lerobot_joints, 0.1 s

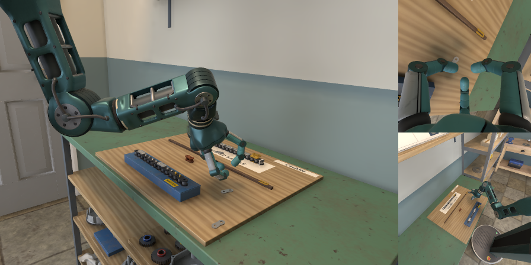R joints 39 9 101 35 -105 51, 456 -209 75, 45 -26 -85, -3 -96 28, 28, tips 0 -22 137, 19 11 136, -19 11 137. Torso joints 749. Base. Camera -4 -648 368, 60 74 -30, 78 -62 3
{"j1.pos": 38.8, "j2.pos": 9.0, "j3.pos": 101.4, "j4.pos": 34.9, "j5.pos": -105.5, "j6.pos": 50.6, "grip.pos": 19, "thumb_x.pos": 0.0, "thumb_y.pos": -22.3, "thumb_z.pos": 136.7, "index_x.pos": 19.1, "index_y.pos": 11.0, "index_z.pos": 136.2, "middle_x.pos": -19.2, "middle_y.pos": 11.1, "middle_z.pos": 136.6, "t1.pos": 749.5, "forward.pos": 0.0, "left.pos": 0.0, "turn_left.pos": 0.0}

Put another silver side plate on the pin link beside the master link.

{"j1.pos": 38.8, "j2.pos": 17.1, "j3.pos": 90.5, "j4.pos": 38.7, "j5.pos": -109.5, "j6.pos": 66.3, "grip.pos": 19, "thumb_x.pos": 0.0, "thumb_y.pos": -22.3, "thumb_z.pos": 136.6, "index_x.pos": 19.0, "index_y.pos": 11.4, "index_z.pos": 136.1, "middle_x.pos": -18.7, "middle_y.pos": 10.9, "middle_z.pos": 136.5, "t1.pos": 749.5, "forward.pos": -0.1, "left.pos": 0.0, "turn_left.pos": 0.0}
